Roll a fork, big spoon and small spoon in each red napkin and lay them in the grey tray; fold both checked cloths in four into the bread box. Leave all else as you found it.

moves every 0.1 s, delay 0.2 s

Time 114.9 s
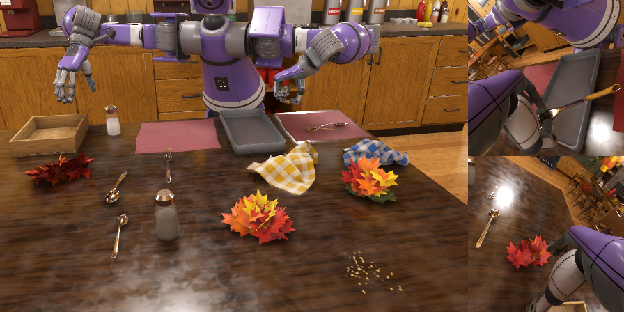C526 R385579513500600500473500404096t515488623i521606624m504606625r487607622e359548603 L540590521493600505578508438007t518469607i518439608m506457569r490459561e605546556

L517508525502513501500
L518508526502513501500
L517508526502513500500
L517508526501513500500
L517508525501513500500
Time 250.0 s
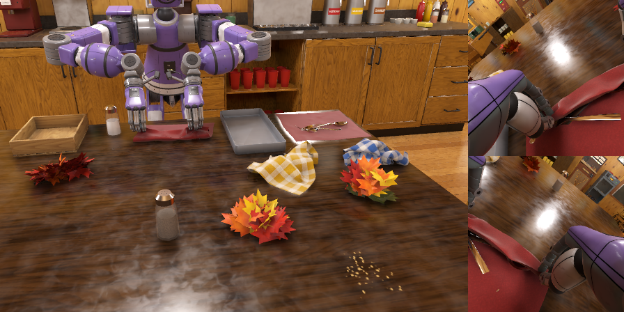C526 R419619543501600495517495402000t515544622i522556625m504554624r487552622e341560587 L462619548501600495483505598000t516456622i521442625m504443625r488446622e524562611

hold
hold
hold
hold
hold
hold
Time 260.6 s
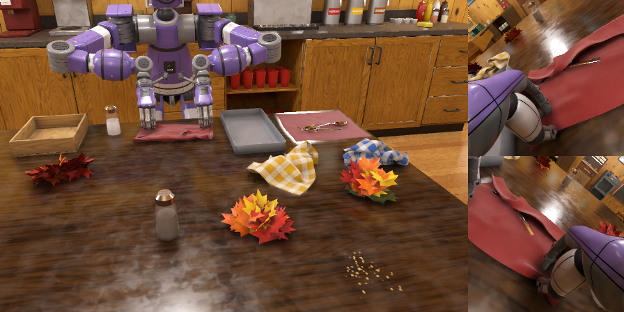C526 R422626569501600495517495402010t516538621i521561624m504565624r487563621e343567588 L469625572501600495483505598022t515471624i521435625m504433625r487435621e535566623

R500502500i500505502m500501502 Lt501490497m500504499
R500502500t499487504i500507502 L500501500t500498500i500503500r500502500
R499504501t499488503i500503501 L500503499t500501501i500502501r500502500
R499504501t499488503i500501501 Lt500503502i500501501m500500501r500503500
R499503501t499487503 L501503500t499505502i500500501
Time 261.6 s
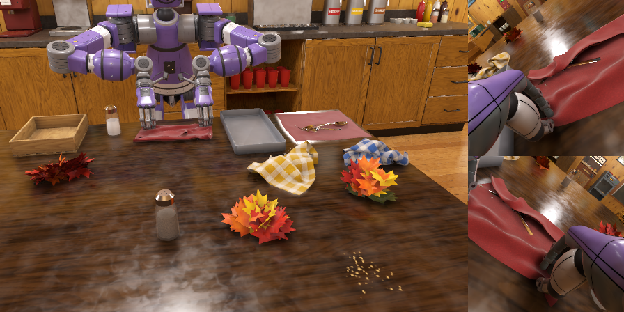C526 R422626568501600495517494402014t516535623i521564625m504564625r487562621e343567588 L469626572501600494483506598005t515461622i521444624m504438624r487442622e535566623

Rt501514495i500493498m500496499r500499500 L500503500t499506502m500502500
R500500500i500493498m500496499 L500500500t499506502m500502500
Rm500496499r500498500 L500501500t500507502i501500500
Rt501508497i500494498r500498500 Lt500507502
Li500501500
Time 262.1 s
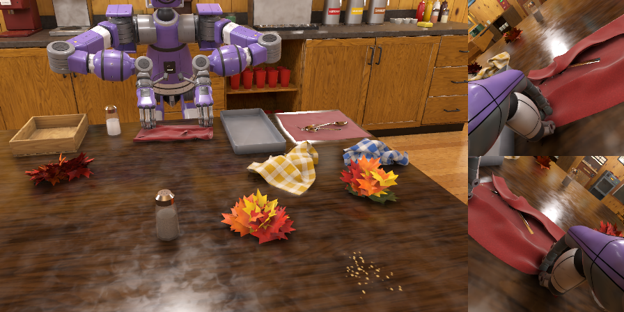C526 R422626569501600495517495402000t516544621i521557624m504559624r487559621e343567588 L469626572501600494483506598010t515464623i521438626m504439625r487438622e535566623

Rt501508497i499493498r500498500
Rt500503499i499496499
Rt500500501i500497500m500501501 Lt500506502
Rt500498501i500499500
R500499499t500496502m500501501r500499500 L500501501t500506501
R500498499 L500500501
R500496499t500496502i500501501 L500499500t500506501
R500494499 L501496499
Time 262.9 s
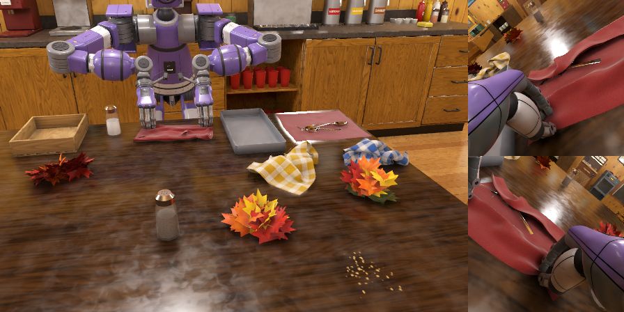C526 R422626569501600495517495402000t516542622i521557624m504557624r487555621e343567588 L469625572501600495483505598014t515468625i521439626m504439625r487438622e535566623

R501493498t499493501i500504501m500504501r500507500 L501494498t500501500
R501493498 L501493498t500496499
R500494498 L500494498t500495499
Rt500498500 Lt500496499
hold
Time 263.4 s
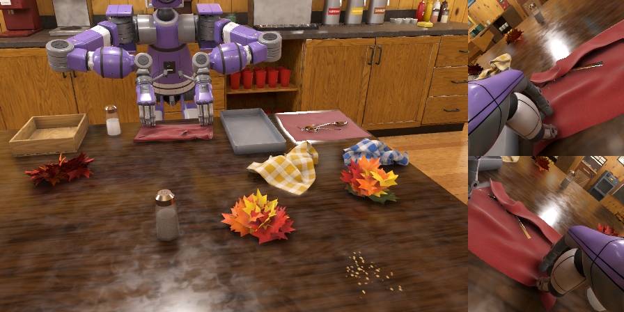C526 R422623568501600495517495402010t515535624i521560625m504560625r487559621e343566587 L469623571501600495483505598017t515472625i521439626m504439625r487438622e535565623

R500500500 L500500500
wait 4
Rt500497500i500502500m500502500r500502500 Lt500502500i500498500m500498500r500498500
R500501499t500492500i500508500m500508500r500508500 L500500499t500507500i500492500m500492500r500493500
R500501498501500500500t500487500i500513500m500513500r500510500 L501501498501500500500t500513500i500487500m500487500r500488500
R501501498t500488500i500512500m500512500r500511500 Lt500512500i500488500m500488500
R501501498501500500500m500507500r500508500 L500501498501500501500r500493500
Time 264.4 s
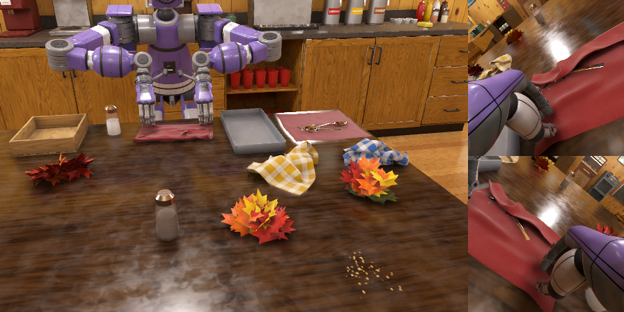C526 R422622568501600495517495402018t515530624i521564625m504564625r487564621e342565587 L469622571501600495483505598018t515470624i521437626m504437625r487436622e535564623

R501501498501500500500 L500501498502500501500
R500501498502500501500 L501501498r500498500
R500501498 L500500498501500500500
R501501498501500500500 L500501498501500500500
R501501498501500500500 L500501498
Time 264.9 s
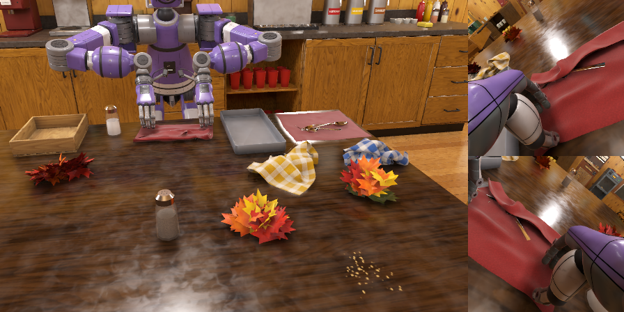C526 R422623567501600497517497402042t515519624i521576625m504575625r487576621e343565587 L469623570500600497483503598041t515481624i521425626m504425625r487425622e535564623

R500502499 L501502499501500500500
R500503499501500500500 L501503499
R500505499 L500505499
R500506500 L500506500
R500505500 L500505500
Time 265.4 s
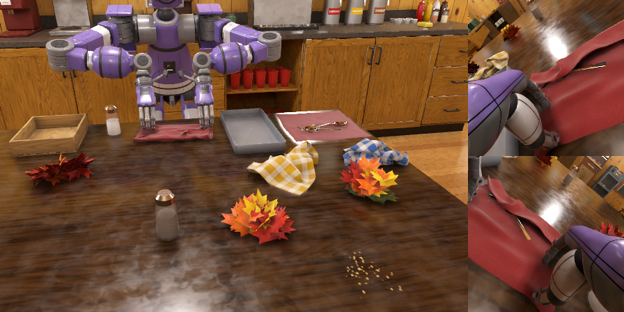C526 R423624566500600499517499401042t515518624i521576625m504575625r487576621e343565587 L470624569500600499483501599042t515482624i521425626m504425625r487424622e535564623

R500504500 L500503500
L500502500
hold
hold
hold
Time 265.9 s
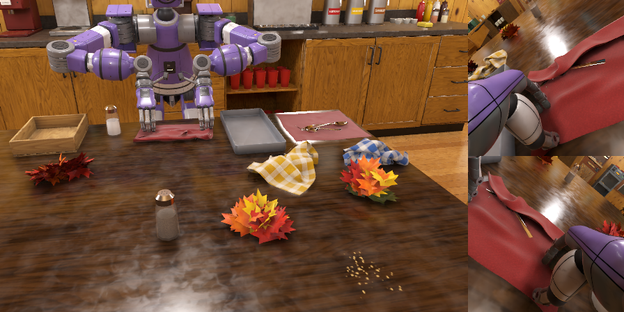C526 R423626566500600499517499401042t515518624i521576625m504575625r487576621e343566587 L470626569500600499483501599042t515482624i521425626m504425625r487424622e535565623

Rt501500501
hold
Lt501500500
hold
R500502500t501499500 L500502500
R500503500 L500503500
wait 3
Rt501502500i500498500m500499500r500495500 L500504500t501498500i500502500m500501500r500505500
R500503500t501508499i500496500m500498500r500494500 Lt501492499i500505499m500502499r500506500
Rt501513498i500493499m500496499 L500503500t501486498i500508499m500504499
Rt501513498i500494499r500497500 Lt501486497i500508498m500504499r500503500
Rt501512497i500493498m500495499r500497500 L500503499500500500500t501484496i500509498m500505499r500503500
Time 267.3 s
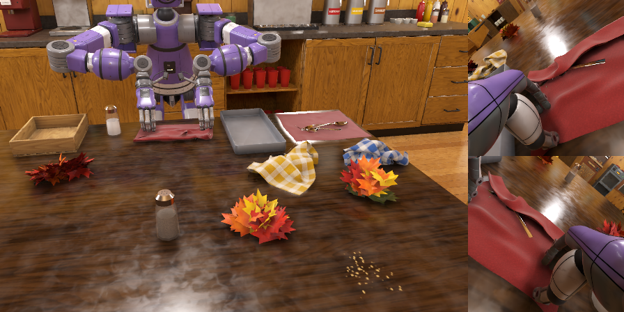C526 R423626566500600500517500401037t515522624i521573625m504574625r487571621e343566587 L470626569500600499483501599037t515479624i521428625m504426625r487429622e535565623

R500503500t500505499i500496499r500496500 L500503500t501493499i500506499m500504500r500504500
R500503501t500499500i500498500m500498500 Lt500500501i500502501
Rt500496502i500500501r500497500 L500503501t500505502i500499501r500504500
R500503501t500495502i500501501m500500501 Lt499505502m500501501r500504500
Rt500495502 L500504501t500504502
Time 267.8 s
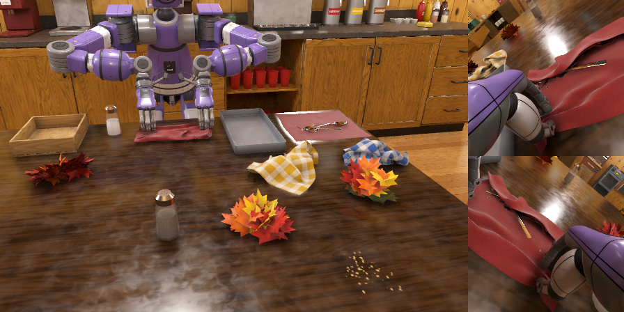C526 R423626566500600499517499401020t516533622i521567624m504569624r487566621e343567587 L470626568500600499483501599016t516465622i521436624m504432624r487434622e535566623

Lt500504501i500498501m500500501r500501500
Rt499494501i500502500m500501500r500502500 Lt499506501i500497501m500498501r500497500
Rt499492501r500505500 Lt499509502i500495501m500497501r500493500
Ri500502501m500501501r500505500 Lt499509502i500494501r500493500
Rt500491502i500502501m500501501 Lt500509502i500494501m500496501
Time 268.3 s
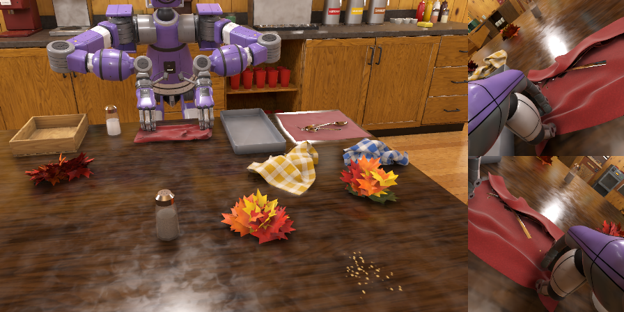C526 R423626566500600499517499401022t515531623i521568625m504569625r487566621e343567587 L470626568500600499483502599019t515468623i521436624m504433624r487435622e535566623

Rt500491502 L500504501t500510502i500495501
Rt500498501i500501500r500497500 Lt500508502i500498501m500499501r500501500
Rt500504500i500497500m500499500r500494500 Lt500508502
R499504501t501508498i500495499m500498499 L500504501t500507501i500501500m500501500
R499503500 Lt500507501m500501500
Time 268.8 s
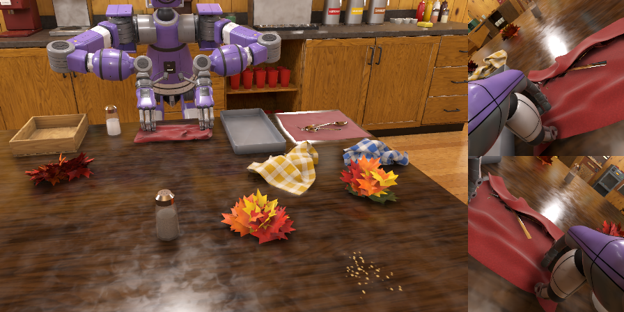C526 R423626566500600499517499401027t515527624i521569625m504569625r487569621e343567587 L470626568500600499483501598028t515473624i521430626m504430625r487430622e535566623

Rt501510497i500494498m500496499r500498500 Lt500499500i500503500r500505500
R500503501t501508498i500495499 L500504502t501493498i500505499m500502499r500506500
R500503501 Lt501487497i500508498m500504499
Rt500502500m500499500r500499500 L501503501t501486497i500508498m500504499
Rt499498501r500498500 Lt501491498i500504499
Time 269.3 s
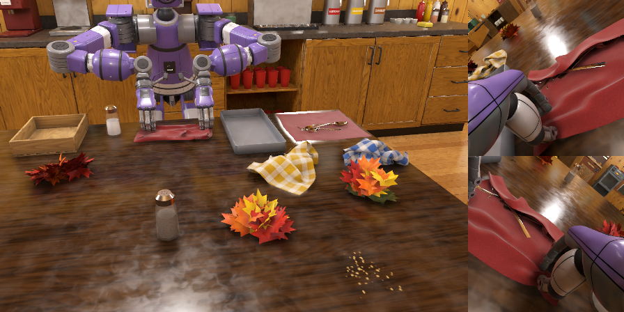C526 R423626566500600499517499401010t516539621i521562624m504565624r487563621e343567587 L469626569500600499483501599023t515471624i521433625m504432625r487436622e535565623

R500504501t499496502i500501501m500500501 L500503501t500498500r500502500
Rt499494502i500502501 Lt500502501
Rr500499500 L500504501t499505502i500499501r500502500
Rt500495502r500499500 Lt499505502m500500501r500502500
R499503501t500495502 Lt499505501i500498501
Ri500502501
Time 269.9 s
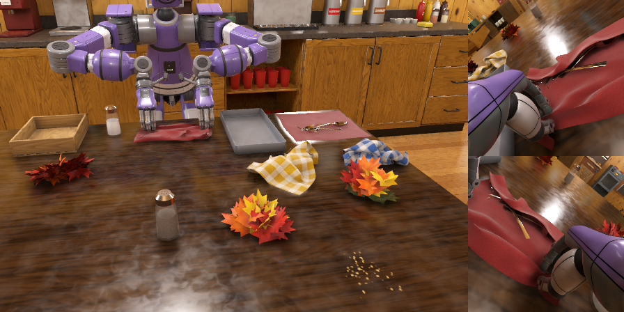C526 R423626566501600499517499401011t516537622i521562624m504564624r487561621e343567587 L470626569500600499483501599010t516461622i521438624m504435624r487438622e535566623

R500504501t499494502i500502501r500502500 Lt500506501r500498500
Rt499496501i500503501m500501501r500501500 L500504501t500504501i500497501m500499501r500499500
Rt500501500i501500500m500499500r500499500 Lt500499500i500499500r500501500
R499504500t501506499i500497500m500498500 Lt501493499i500502500m500501500r500501500
Ri500497499 Lt501490497i500504499m500502499
R500503500t501510496i500494498m500497499 Lt501486495i500507498m500504499
R500503501t501510496i500493498m500496499r500499500 Lt501489496i500507498m500504499r500501500
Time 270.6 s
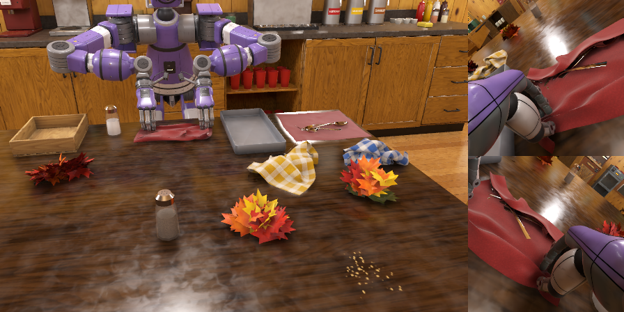C526 R423626566501600499517499401011t516537623i521562625m504564625r487560621e343567587 L470626569500600498483502599012t516463623i521438624m504436625r487440622e535566623

R500503501t501511496i500493498m500496499 Lt501490496i500507498
R499503501t501509497 Lm500503499
R499504501t501509496i499493498m500497499r500499500 Lt501490496i500508498r500501500
L500504501
Rt501510496i499492498r500499500
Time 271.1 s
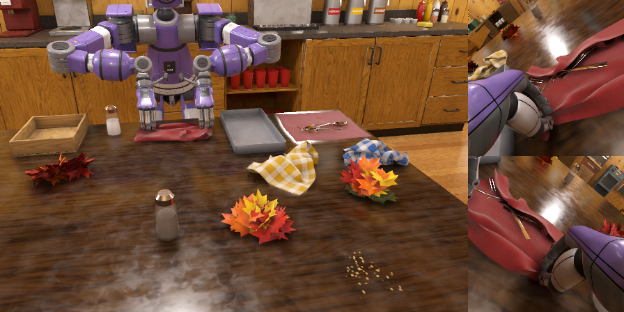C526 R423626566501600499517499401000t517545621i521559624m504560624r487559621e343567587 L470626569500600498483502599002t516457621i521440624m504439624r487441622e535566623

Lt501489496i499509498m500503500r500501500
Rm500497499r500499500
Rt501511496i500491497m500496499r500499500
R499504500 Lt501487495i499510497m500503499r500502500
Rr500499500 Lm500503499
Ri500490497
R499503500
Rr500499500 Lm500503499
Rt501512495m501496499 L500504501
R500504501 Lt501487495i500511497
hold
Lm501503499r500501500
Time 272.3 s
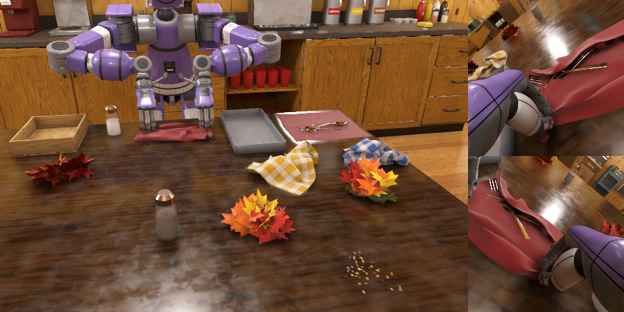C526 R423626566501600499517499401000t517545621i521559625m504559624r487556621e343567587 L470626568500600498483502599001t516457622i520440625m504442624r488444622e535566623

Lt501486494i500511496m501504499
hold
Rm500495498 Lr500501500
hold
hold
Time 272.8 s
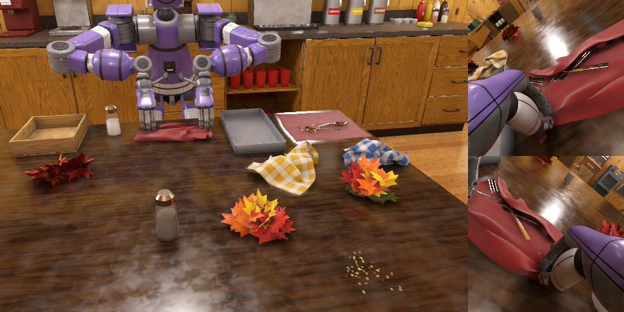C526 R423626566501600499517499401000t517545621i521559625m504559625r487556621e343567587 L470626568500600498483502598000t516457622i521441625m504442624r488445622e535566623

hold
R500503500 L500503501
R500502500 L500502501
R500499500 L500500500t501486494
R500497499 L500498499501500500500
R500494498i499489496r500499500 L500495499501500500500t501486494
R500492498 L500493499
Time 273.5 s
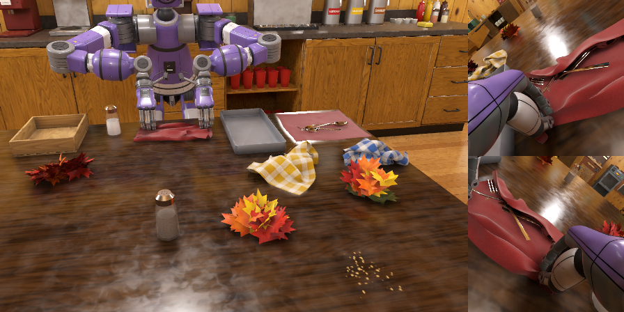C526 R423626566500600499517499401000t517545622i521559625m504559624r487556621e343567587 L470626569500600499483501599000t516456622i521442625m504443624r488445622e535566623

R501491498 L500492498
R501490497 L500491497
R501490496 L501491495
R500490494 L501492495501500500500
R500491493 L500492494
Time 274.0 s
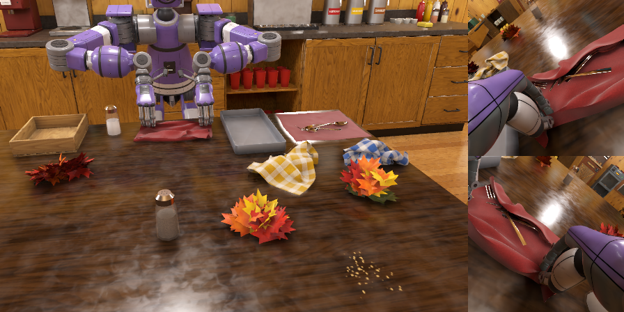C526 R423622565500600499517499401000t517545622i521559625m504558624r487555621e343565587 L470622568500600500483500599000t516456622i521442625m504442624r488445622e535564622

R501490492 L500491493
R501490492 L500491493
R501490492 L501492493
R500491491 L501492492
R501491490e502490498 L501493491
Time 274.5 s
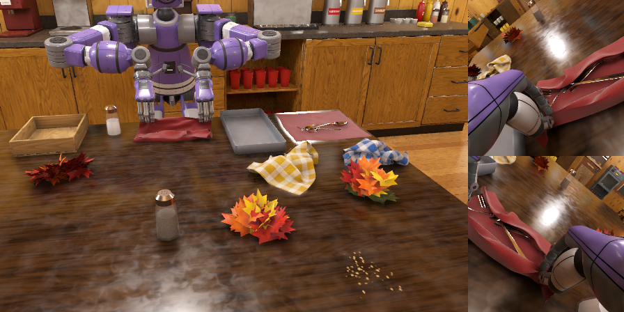C526 R423616561500600499517499401000t517545622i521559625m504558624r487555621e343562587 L470618564500600501483499598000t516456622i521442625m504442624r488445622e534562621

R501493489e502492498 L500494491
R501494489 L501494490
R501495488 L501495490e498494497
R501495488 L501496490
R501495489 L501496491
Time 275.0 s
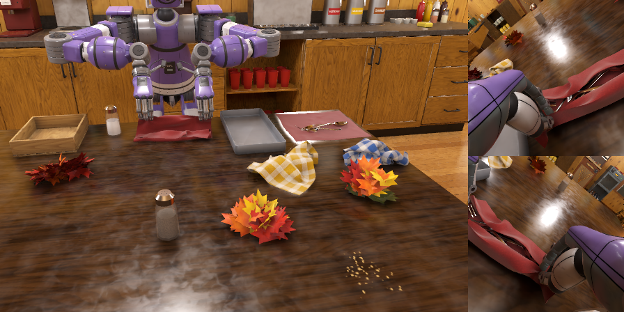C526 R424612556500600500517500401000t517545622i521559625m504558624r487555621e343559586 L470614560500600501483499599000t516456622i521442625m504442624r488445622e533560620

R501496492 L500497493
R500497494 L500497494
R500498496
L500499498
hold
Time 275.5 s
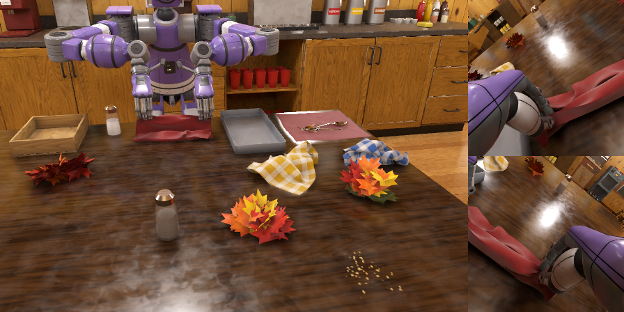C526 R424610551500600500517500401000t517545622i521559625m504558624r487555621e344558585 L470612555500600501483499599000t516456622i521442625m504442624r488445622e532558618

hold
hold
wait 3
R500501501 L500501502
R500502503 L500501503
R499503507 L500501506499500500500
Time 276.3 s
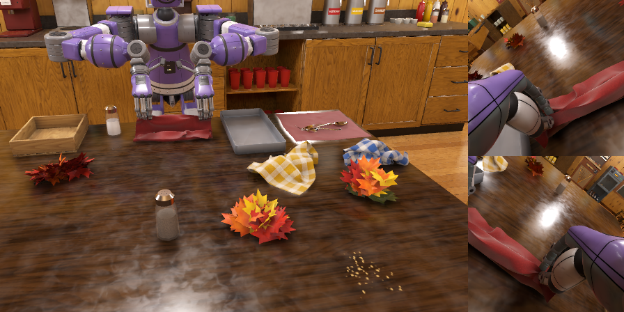C526 R424610550500600499517499401000t517545622i521559625m504558624r487555621e344557585 L470612555500600501483499599000t516456622i521442625m504442624r488445622e532558618

R499503510 L499501509
R499504513 L499502511
R498506514501500501500 L498502512
R498506514 L499503512
R499506514 L499503513
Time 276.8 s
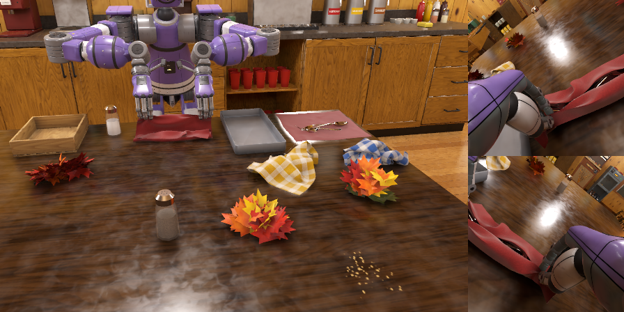C526 R424611555500600499517499401000t517545622i521559625m504558624r487555621e343559586 L470613559500600500483500599000t516456622i521442625m504442624r488445622e533559619

R499507514 L499504513499500500500
R498508514 L498506512e503500503
R498508513e498502501 L498507512
R498509513 L498506511i499511496
R499509511 L499508510
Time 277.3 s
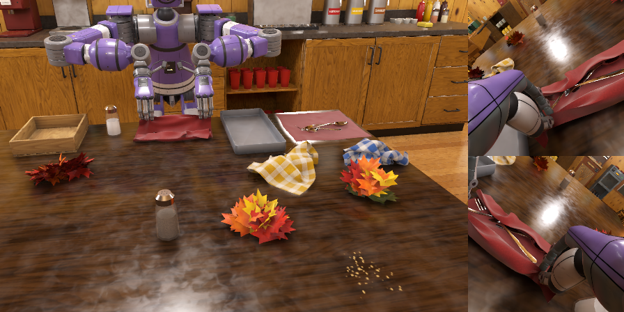C526 R423615562500600500517500401000t517545622i521559625m504558624r487555621e343561587 L470615565500600499483501598000t516456622i521441625m504442624r488445622e535560622

R499510509 L500510508
R500512506 L500511505
R500513503 L500512502
R500513499 L500513499
R500512498 L500512498
